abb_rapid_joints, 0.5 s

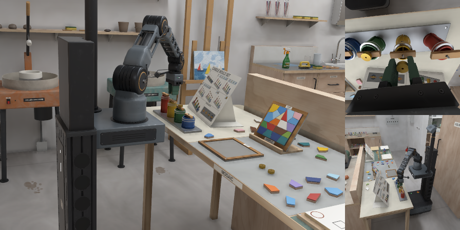R joints -44 42 83 0 56 -141, 438 371 1001, -2 -1 -100, -8 100 -1, 24. Torso joints 583. Base. Camera -442 -1441 1426, 42 87 -27, 90 -42 5
MoveAbsJ [-44.4,42.2,83.1,0.4,55.6,-140.7], vmax, fine, tool0;
g_MoveTo 24.1;
Set_torso [582.9];
Set_base [0.0,0.0,0.0];

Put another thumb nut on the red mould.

MoveAbsJ [-51.4,54.8,59.4,0.8,66.3,-142.7], vmax, fine, tool0;
g_MoveTo 13.1;
Set_base [-0.1,0.0,0.0];
